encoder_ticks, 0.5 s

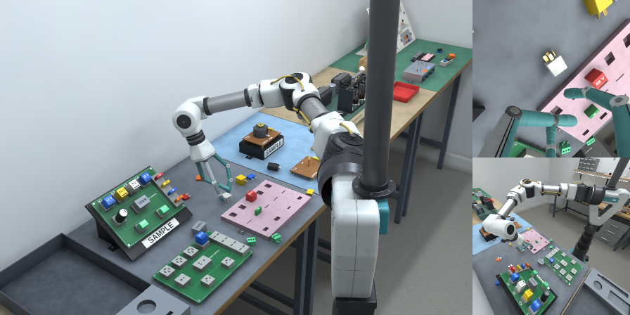R joints 105 75 -118 77 -78 96 13, 406 -511 65, -37 9 -93, -90 21 38, 48, tips 0 34 178, 25 14 200, -25 14 200. Torso joints 325. Base. Camera 147 977 1118, 12 -85 -52, -99 -13 -2
3244,2902,703,2921,1162,3139,2196,48,0,34,178,25,14,200,-25,14,200,325,0,0,2048

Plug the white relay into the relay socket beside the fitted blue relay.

3239,2998,728,2890,1156,3070,2359,49,0,34,178,25,14,200,-25,14,200,325,0,0,2048
